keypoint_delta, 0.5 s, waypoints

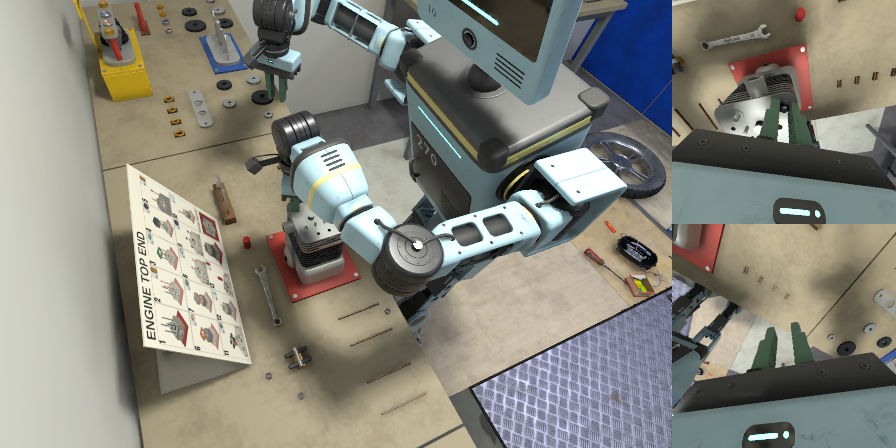R -97 638 863, 1 100 0, -93 1 37, 21. L -33 711 572, 0 100 1, 4 -1 100, 14. Base. Camera 920, 7 81 59, 100 -8 0

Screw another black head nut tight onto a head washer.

R500500500 L500500500501500515500500485 B500500500
